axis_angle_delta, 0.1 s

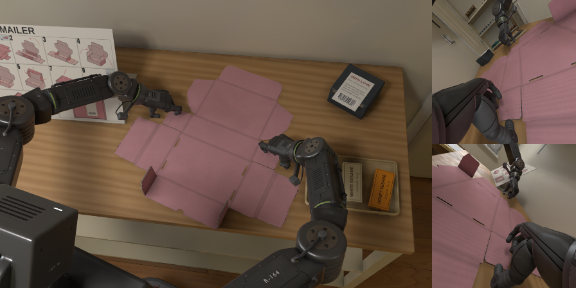R 606 -181 21, 3 14 -99, 28 95 15, 29, tips 12 11 91, 13 68 91, 5 37 62, -8 33 56, -18 32 50. L 615 166 20, 5 -14 -99, -44 89 -15, 28, tips 13 -11 91, 13 -68 91, 5 -36 62, -8 -33 56, -17 -33 50. Base. Camera 95 -316 1140, 39 24 -89, 42 -91 -6

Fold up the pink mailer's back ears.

right position: 0.0 0.1 -0.4; rotation: -0.66 -0.72 -0.20 0.8; gripper: 2.9; thumb: 0.0 0.0 0.0; index: -0.1 0.0 0.0; middle: 0.0 0.0 0.0; ring: 0.0 0.0 -0.1; little: 0.0 0.0 0.1
left position: 0.0 -0.1 -0.4; rotation: 0.56 -0.75 0.35 0.8; gripper: 2.9; thumb: 0.0 0.0 0.0; index: -0.1 0.0 0.0; middle: 0.0 0.0 0.0; little: 0.0 0.0 0.0
base: 0.0 0.0 0.0
